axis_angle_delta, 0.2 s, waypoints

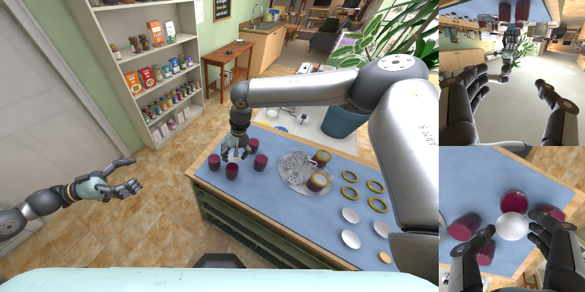R 543 -64 1021, 0 1 -100, 5 100 1, 58, tips 0 -38 145, 23 36 147, 0 38 147, -23 36 147. L 394 299 1116, 45 -89 -2, 89 45 1, 84, tips 0 52 145, 23 -49 147, 0 -50 147, -23 -49 147. Base. Camera 133 3 1544, 67 1 -74, 1 -100 0

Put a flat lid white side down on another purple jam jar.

right position: 2.8 4.6 -0.3; rotation: 0.66 -0.06 -0.75 0.5; gripper: 5.5; thumb: 0.0 0.2 0.0; index: 0.0 0.0 0.0; middle: 0.0 -0.2 0.0; ring: 0.0 0.0 0.0
left position: 0.0 0.0 0.0; gripper: 8.4; thumb: 0.0 0.0 0.0; index: 0.0 -0.1 0.0; middle: 0.0 0.0 0.0; ring: 0.0 0.0 0.0
base: 0.0 0.0 0.0
